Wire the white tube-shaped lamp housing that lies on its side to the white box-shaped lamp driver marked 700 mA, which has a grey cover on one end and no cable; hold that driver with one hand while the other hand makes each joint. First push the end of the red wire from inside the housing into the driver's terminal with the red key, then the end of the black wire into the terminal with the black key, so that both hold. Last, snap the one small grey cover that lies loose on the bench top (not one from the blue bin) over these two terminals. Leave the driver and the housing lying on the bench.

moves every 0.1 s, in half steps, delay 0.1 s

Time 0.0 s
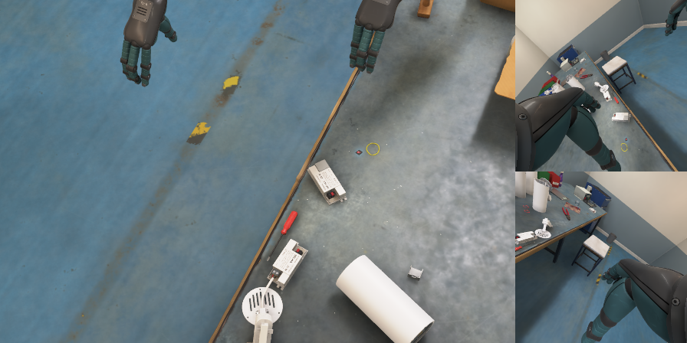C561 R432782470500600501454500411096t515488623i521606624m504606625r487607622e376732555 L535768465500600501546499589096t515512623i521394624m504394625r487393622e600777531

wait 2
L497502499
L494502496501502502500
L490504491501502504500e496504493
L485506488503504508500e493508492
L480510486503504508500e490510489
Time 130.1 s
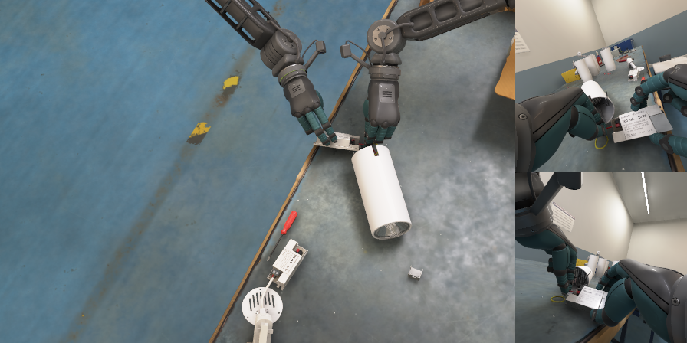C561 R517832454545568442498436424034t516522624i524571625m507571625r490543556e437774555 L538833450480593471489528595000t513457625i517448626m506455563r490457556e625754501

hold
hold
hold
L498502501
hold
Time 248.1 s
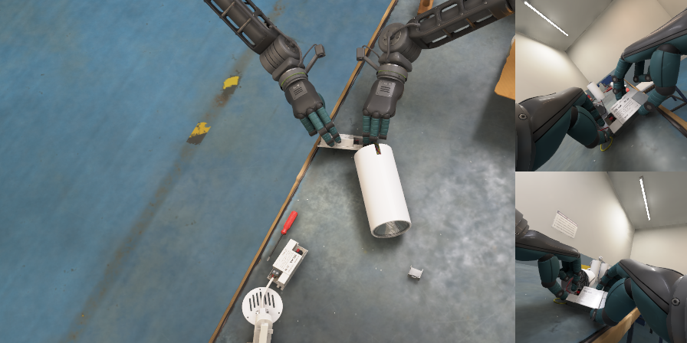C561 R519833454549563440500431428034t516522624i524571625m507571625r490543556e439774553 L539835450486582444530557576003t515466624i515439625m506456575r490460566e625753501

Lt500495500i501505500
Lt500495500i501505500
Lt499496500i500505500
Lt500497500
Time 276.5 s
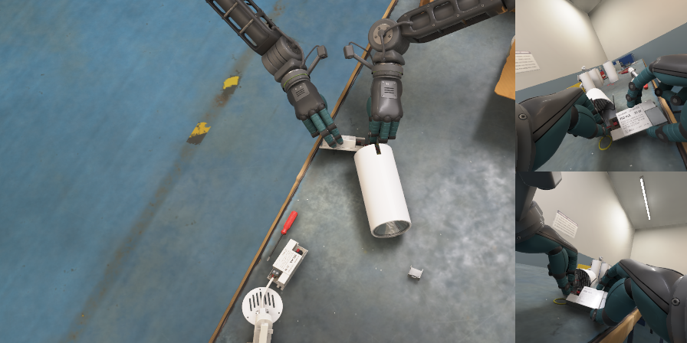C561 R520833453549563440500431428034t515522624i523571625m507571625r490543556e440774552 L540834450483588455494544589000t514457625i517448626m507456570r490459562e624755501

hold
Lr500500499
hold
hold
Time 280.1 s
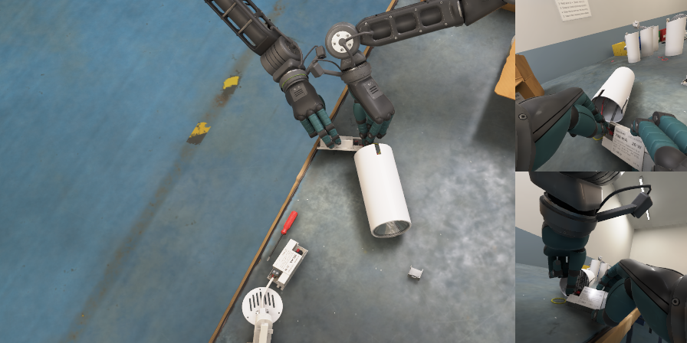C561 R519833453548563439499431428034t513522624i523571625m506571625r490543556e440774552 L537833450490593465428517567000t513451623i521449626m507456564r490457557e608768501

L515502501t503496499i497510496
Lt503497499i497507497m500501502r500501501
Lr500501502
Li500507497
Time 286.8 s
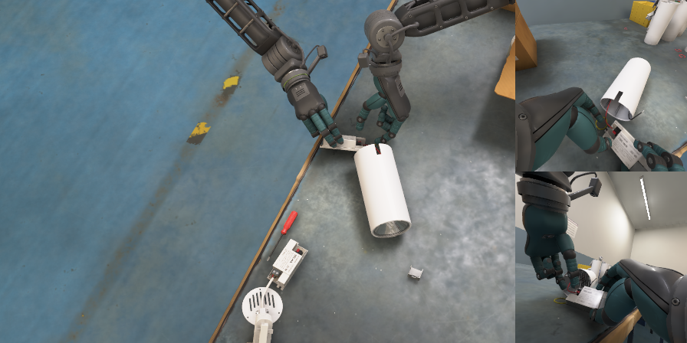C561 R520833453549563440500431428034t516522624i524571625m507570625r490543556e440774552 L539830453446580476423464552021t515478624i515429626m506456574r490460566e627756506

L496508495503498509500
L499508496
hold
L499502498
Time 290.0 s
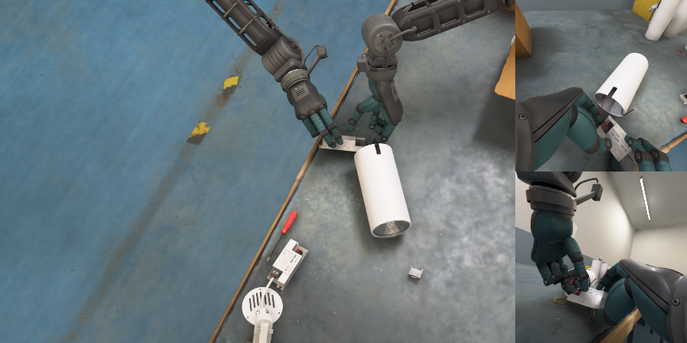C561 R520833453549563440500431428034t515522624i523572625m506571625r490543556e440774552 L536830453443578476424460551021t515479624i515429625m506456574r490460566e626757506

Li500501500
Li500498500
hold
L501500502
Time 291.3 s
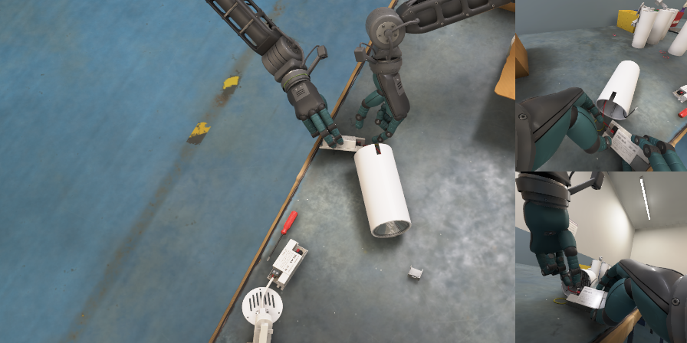C561 R520833453549563440500431428034t515522624i523572625m506571625r490543556e440774552 L538828454451584476429478567015t515474624i516432625m506456573r490460565e627756506

L499498498483526476500t500497500i500504500e495496491
L499500498483526476500t500497501i500506500
L501500497483526476500t500497501
L500502500482526477500t500496500i500504500
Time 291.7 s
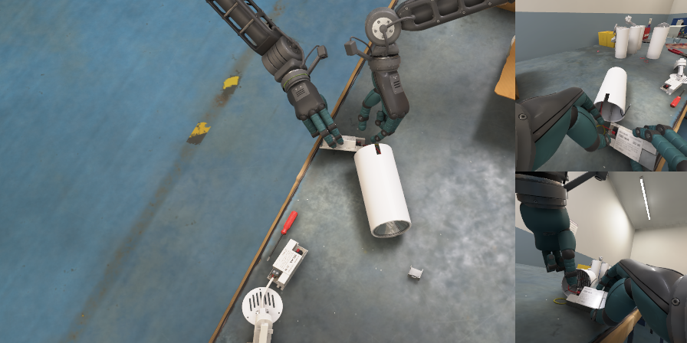C561 R520833453549563440500431428034t515522624i523572625m506571625r490543556e441774552 L539828453461588474441497581009t515471625i516438626m506456575r490460566e626755505

L499502498482526477500t500498499
L499504498483526476500t500495499i501505499m500500498r500500498
L501504496483526476500t500498500i500501500m499500500r500499500
L499506498483526476500t499497500i500504499m500500499r500500499
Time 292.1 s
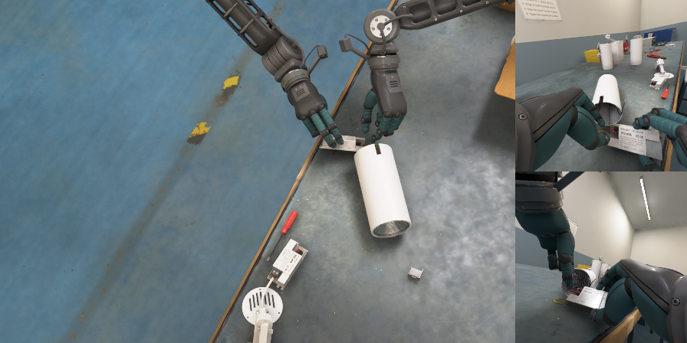C561 R520833453549563440500431428034t515522624i523572625m506571625r490543556e440774552 L539828453470591470458516589002t516467624i516442625m506456574r490460565e626756504

L499506498482526477500t499500500i499498500m500500501r500500501
L499506498482526477500
L501508496483526476500
L501508496483526476500
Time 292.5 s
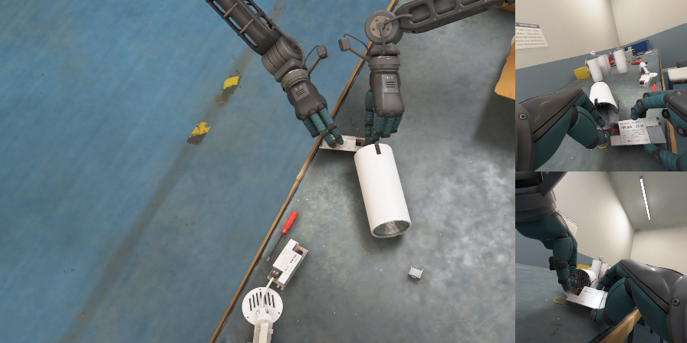C561 R520833453549563440500431428034t515522624i523572625m506571625r490543556e440774552 L539830452479591463480533592003t515467624i516441625m506456574r490460566e626756504

L501510496483526476500
L499510496484524478500e497496492
L499510496491514486500
L498508494496506495500
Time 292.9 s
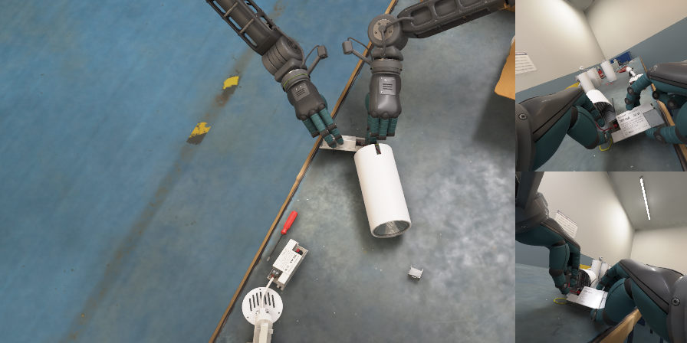C561 R520833453549563440500431428034t515522624i523572625m506571625r490543556e440774552 L540832451486589457499544590003t515467624i516440625m506456575r490460566e625755503

L499506498
hold
hold
hold
L499506498
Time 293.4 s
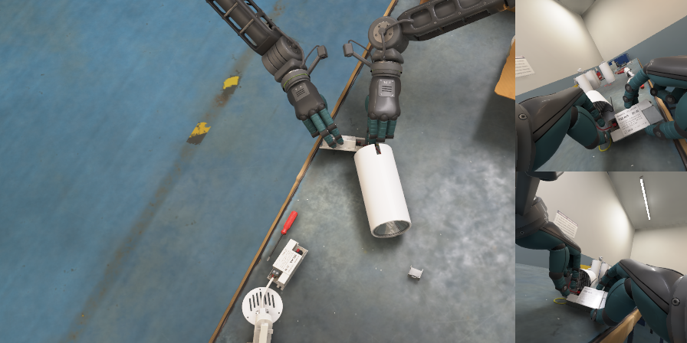C561 R520833453549563440500431428034t515522624i523572625m506571625r490543556e440774552 L540832450486589457500544590003t515467624i516440625m506456575r490460566e625755503

L499510496
L497510499
L500504500
hold
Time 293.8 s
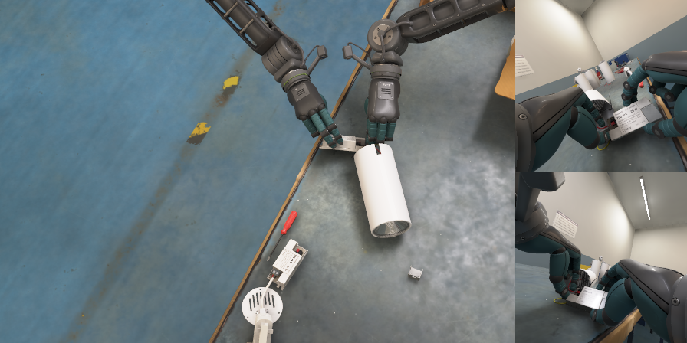C561 R520833453549563440500431428034t515522624i523572625m506571625r490543556e440774552 L539834450486589457500544590003t515467624i516440625m506456575r490460566e624756503

Lt500496500i500504500
hold
hold
Lt500496500i500505500
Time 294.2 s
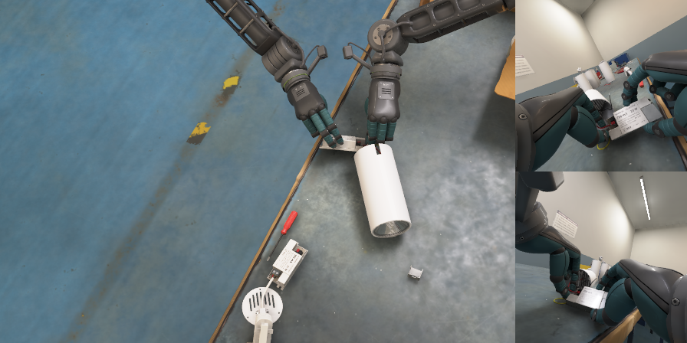C561 R520833453549563440500431428034t515522624i523572625m506571625r490543556e440774552 L539834450486589457500544590000t515464624i516443625m506456574r490460566e624756503

hold
Lt500497500i501505500
Lt500496500i501505499
Li501506498
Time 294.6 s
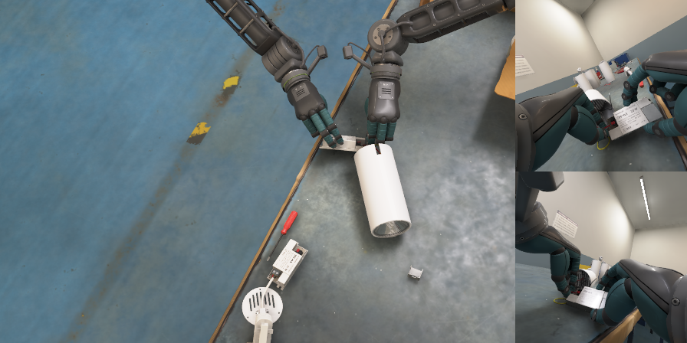C561 R520833453549563440500431428034t515522624i523572625m506571625r490543556e440774552 L540834450486589457500544590000t515461624i517447626m506456574r490460566e624756503

Lt500496500i500502499
Lt500498499i500503499
Lt501496498i501505498m500500498r500500498
Lm500500497r500500497
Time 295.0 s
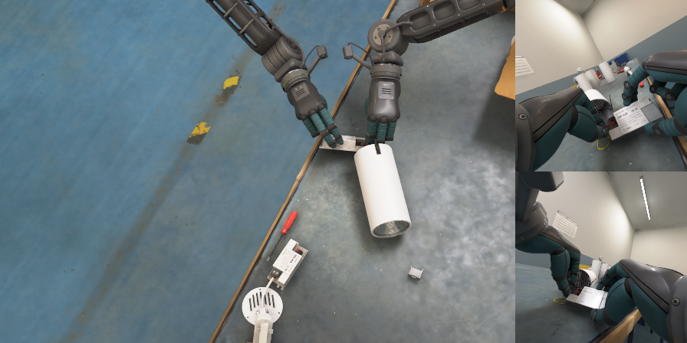C561 R520833453549563440500431428034t515522624i523572625m506571625r490543556e440774552 L540834450486589457500544590000t515459625i516447626m506456574r490460566e624756503

Lm500500497
Li501505499m500500497r500500497
Lm500500497r500499498
L498500501m500500497r500499498
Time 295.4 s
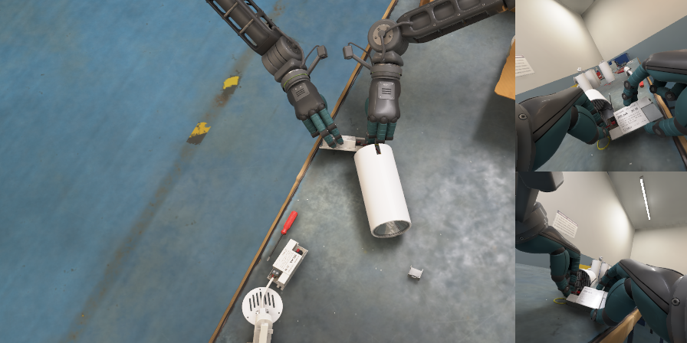C561 R520833453549563440500431428034t515522624i523572625m506571625r490543556e440774552 L540834450486589457500544590000t515460624i517449626m506456571r490460562e624756503

hold
L496500501
hold
hold
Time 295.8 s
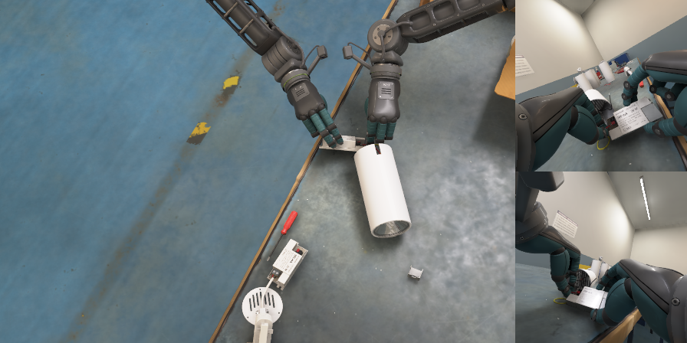C561 R520833453549563440500431428034t515522624i523572625m506571625r490543556e440774552 L539834450486589457500544590000t515460624i517449626m506456568r490459561e624756503

hold
L499498498507488502500
L499498498514476504500
L497498499518470504500
L498498501518470504500
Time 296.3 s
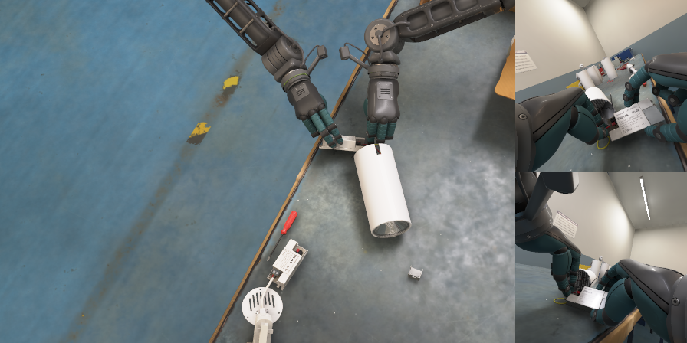C561 R520833453549563440500431428034t515522624i523572625m506571625r490543556e440774552 L539834450488591460492540591000t515460624i517449625m506456568r490459561e623757503

L499498498518470504500
L499498498518470504500
L499498498520470502500
L498498501520470502500e475512489
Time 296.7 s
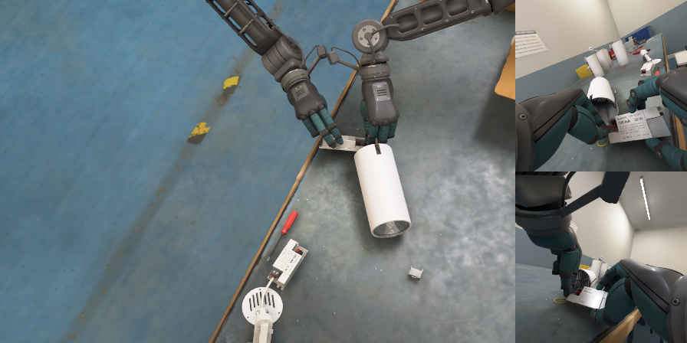C561 R520833453549563440500431428034t515522624i523572625m506571625r490543556e440774552 L540833450493595470470526592000t515460624i517450625m506456568r490459561e618762503

L497498499518470504500
L499498498518472504500
L500500500518472504500
L499500498518470502500
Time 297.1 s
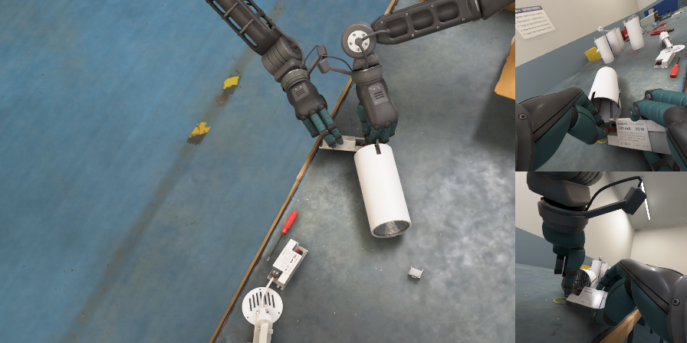C561 R520833453549563440500431428034t515522624i523572625m506571625r490543556e440774552 L540833450496598482451514586000t515460624i517449625m506456568r490459561e613764501

L499500498518470502500
L497500499518472502500
L500500500511482502500
hold
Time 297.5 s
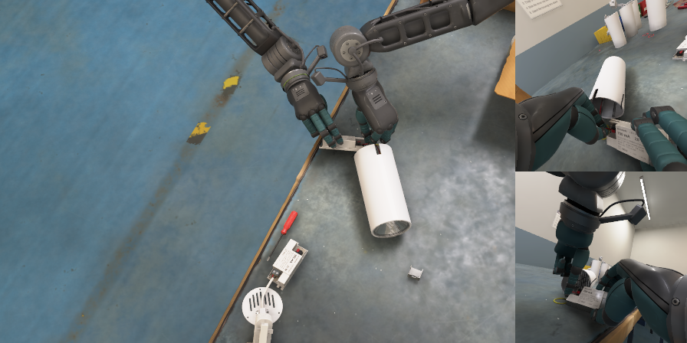C561 R520833453549563440500431428034t514522624i523572625m506571625r490543556e440774552 L539833450497600493435503576000t514460624i517449626m506456568r490459561e609767501

hold
L498498494t502494499i501506498r500500499
L497498491t502493498i501507497m500500498r500500498
L497498491r500499498
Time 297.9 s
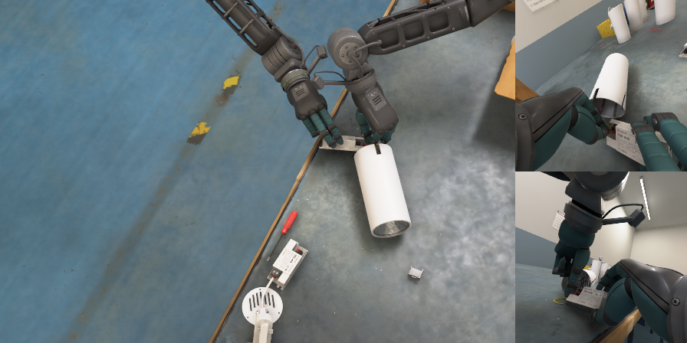C561 R520833453549563440500431428034t514522624i523572625m506571625r490543556e440774552 L539833449496600494434502575000t514459624i517449626m506456568r490459561e608767500

Li501507498m500500498r500499498
Lt501497499i500505498r500500499
Lm500500501r500500501
Lt502496499
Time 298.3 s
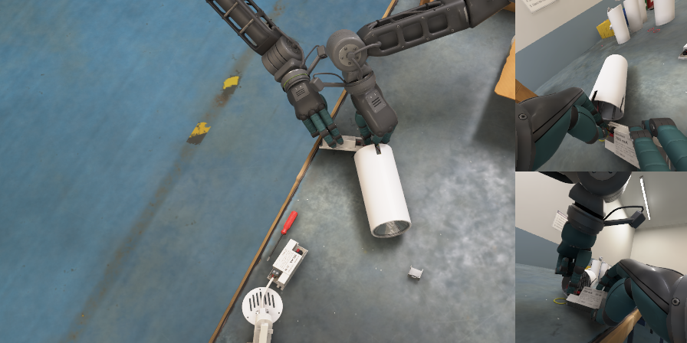C561 R520833453549563440500431428034t514522624i523572626m506571625r490543556e440774552 L539833449496600494434502575000t513459624i517448626m506456566r490458558e608767500

hold
Lm500500501
Rt503528491i499485496 L498500501r500501501
L494500502
Li501505499
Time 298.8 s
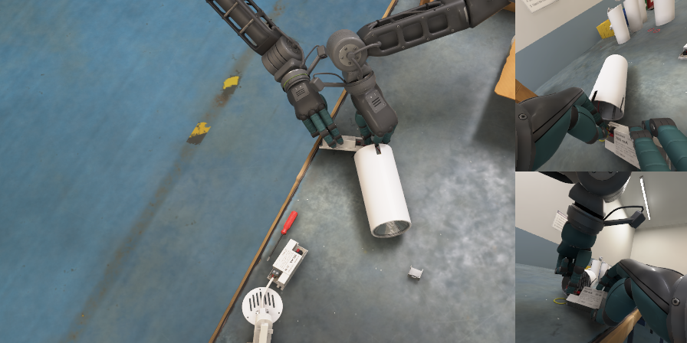C561 R520833453549563440500431428034t514522624i523571625m506571625r490543556e440774552 L539833449496600494434502575000t513459624i517448625m506456568r490459560e608767500

hold
hold
Lt503495499i501507498r500500499
Li501508497m500500499r500499499
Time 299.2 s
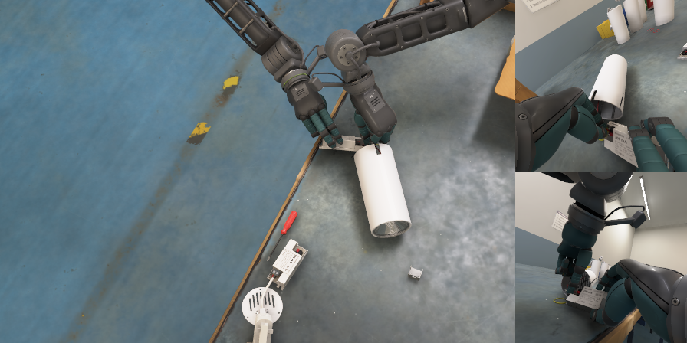C561 R520833453549563440500431428034t515522624i524571625m506571625r490543556e440774552 L539833449497600494434503575000t513459624i517448626m506456568r490459561e608767500

L494500502t503492497i502510496m500500498r500499498
L484500503t503487495i502515494m500500497r500499498
L477500506t503486495i503517493r500499497
Rt503530491i498485496 L477500506m500499498
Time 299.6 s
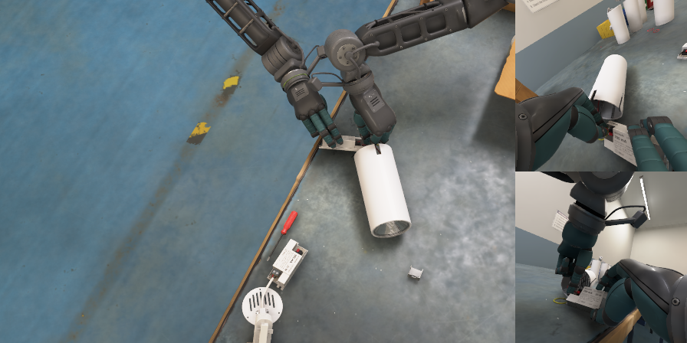C561 R520833453549563439500431428034t515522624i524571625m506571625r490543556e440774552 L538833449497600494434503575000t513457623i516448626m506456566r490458559e607768500

L482502504m500499498
Lr500500499
Rt503531490i499484496m500486495
L502502499m500500499e504496494
